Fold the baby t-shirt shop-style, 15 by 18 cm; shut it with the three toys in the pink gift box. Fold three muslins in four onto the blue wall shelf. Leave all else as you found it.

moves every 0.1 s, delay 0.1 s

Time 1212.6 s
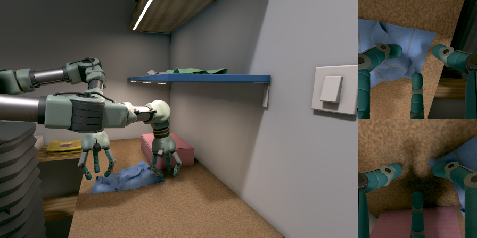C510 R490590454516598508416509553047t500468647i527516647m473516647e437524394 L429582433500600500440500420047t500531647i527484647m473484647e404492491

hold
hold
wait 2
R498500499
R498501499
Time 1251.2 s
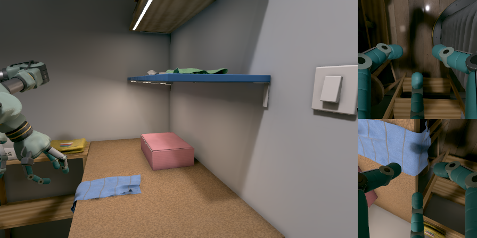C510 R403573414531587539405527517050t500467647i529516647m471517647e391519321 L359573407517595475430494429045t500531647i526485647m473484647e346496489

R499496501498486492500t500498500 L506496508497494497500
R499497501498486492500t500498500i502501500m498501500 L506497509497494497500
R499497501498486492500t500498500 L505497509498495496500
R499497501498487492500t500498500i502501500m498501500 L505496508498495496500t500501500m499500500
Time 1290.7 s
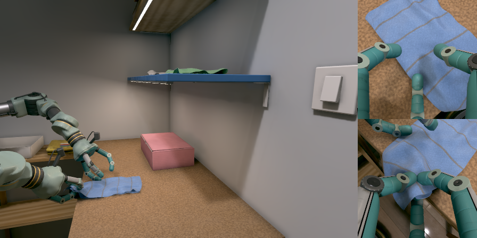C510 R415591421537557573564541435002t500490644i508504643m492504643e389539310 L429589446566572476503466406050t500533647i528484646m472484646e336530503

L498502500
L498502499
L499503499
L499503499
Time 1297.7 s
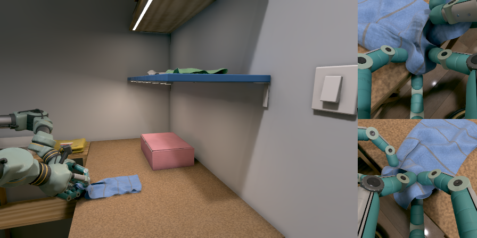C510 R421589421537557573564541435002t500490644i508503643m492504643e389537310 L412599433573557463486459410029t500521641i518491641m477486644e329550511

L498492498t500503504i499498503m512508497
L498492498i502496503m511507496
L498492499t500505503i504496503m508506497
L497492500t500506503i507495504m504505499
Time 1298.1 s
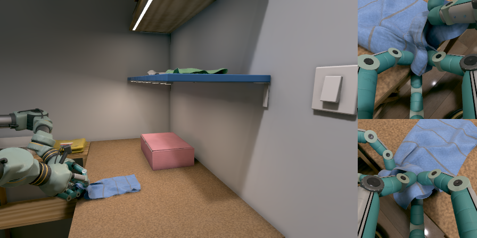C510 R420589421537557573564541435002t500490644i508503643m492504643e389537310 L412598433573557462486459410025t500518643i513493641m476484647e329549511

L496492501t500507503i508495504m502503499
L494492502t500504502i505497503
L493494503t500498500i498501500m507505497
L495497503t500493498i492504497m508505497
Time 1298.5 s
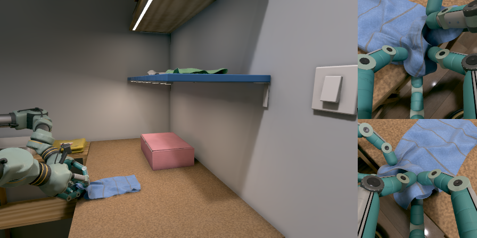C510 R420589421537557573564541435002t500490644i508503643m492504643e389537310 L411595433573557462485459410035t500525646i521488646m477486647e328548512

L497499502t500493498i491505497m509505497
L498499501t500502501i503498502m498499502
Li506497503
L498498500
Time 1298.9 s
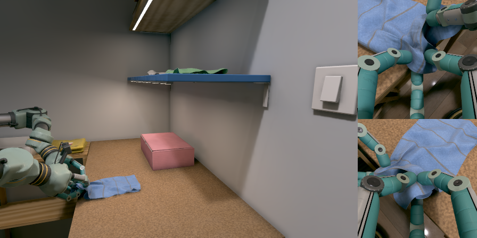C510 R421589421537557573564541435002t500490644i508503643m492504643e389537310 L410595434573557462486459410020t500519645i514491644m484491644e327548513

hold
hold
hold
R498499499 L498499501
R497500499 L498499504
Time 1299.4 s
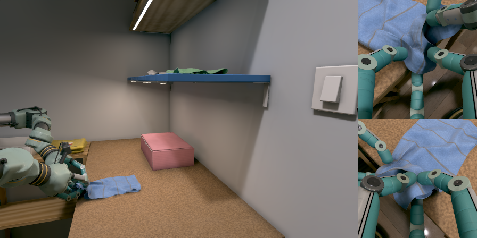C510 R420589421537557573564541435002t500490644i508503643m492504643e389537310 L410594434573557462486459410032t500524647i520488647m479488647e327548513

R495501498 L496498508
R494501498 L495498511t500501500i501499500e494494504
R493502497 L494498514e490493508
R492502496 L494497516501500500500t500501500i501499500m499500500e490494507
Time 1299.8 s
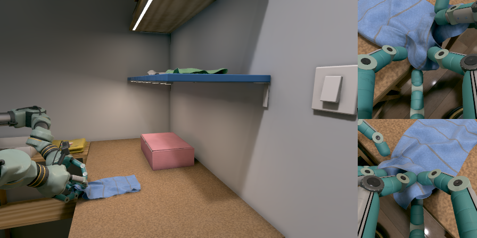C510 R419590420537558573564541435002t500490644i508503643m492504643e388537310 L408594437573557462486459410032t500524647i521488647m479488647e325547514

R491505496 L493499517
R492502496 L494496516t500502500i502499500m498499500
R492505497 L493496516
R492505497 L493494515t500503500i503499500m497498500
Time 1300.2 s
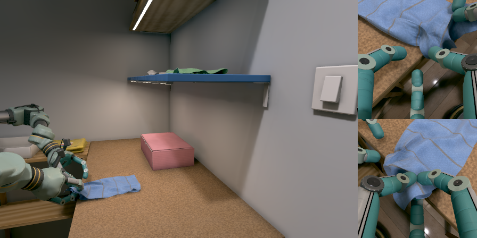C510 R416592419537557573564541435002t500490644i508503643m492504643e388539308 L406594444573558463486460410035t500526647i522487647m478487647e320545518

R493505497 L492491514i502499500
R495504497 L493489512t500503500i502499500m497498500
R497502498 L495487509500499501500
L499485506501498503500t500502500i502499500
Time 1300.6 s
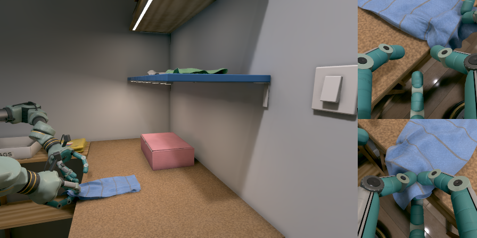C510 R414594418537557573564541435002t500490644i508503643m492504643e388542307 L404591449573558463486460410041t500529647i524486647m475486647e315543521

L501484504502497504500i502499500
L503483502503497505500t500501500i502499500m499499500e508475493
L502487501502497505500e508479493
L502490500502498503500
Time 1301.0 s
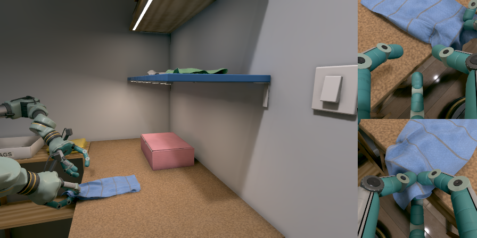C510 R414594418537557573564541435002t500490644i508503643m492504643e388542307 L405586451571562467491461408045t500530647i526485647m474485647e315536521

R499498500 L500494501501498502500
hold
L499499500
hold
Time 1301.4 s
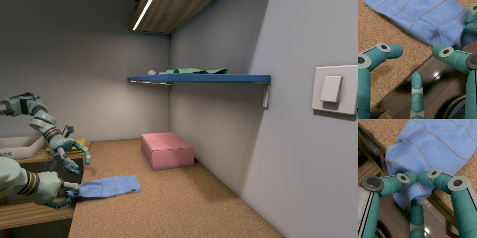C510 R414594418537557573564541435002t500490644i508503643m492504643e388542307 L405584451570565469494462408046t500531647i527485647m473484647e316531519

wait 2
L504498500
L509497501500499500500
L519495502501498501500
L528494503501497502500
